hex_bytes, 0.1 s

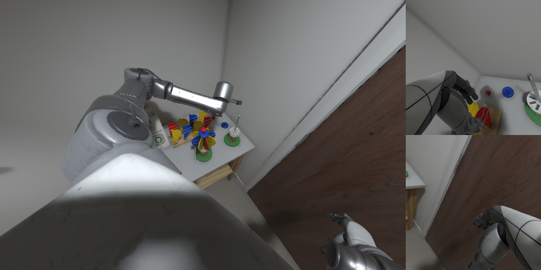R 437 583 3, 0 100 0, 69 0 73, 104, tips 9 -10 133, 25 112 135, 7 113 135, -11 113 131. L 92 569 598, -12 99 0, -12 -2 -99, 38, tips 14 -23 134, 25 -78 136, 7 -77 136, -11 -43 71. Base. Head 43 54. Camera 1604, 0 81 59, 100 0 0

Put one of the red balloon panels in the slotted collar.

8008008008008008000008008008008008008008008008008008008007A473B8B27CA7C16B5C528057E07F68007EC8008007EB801800800800800800800800800
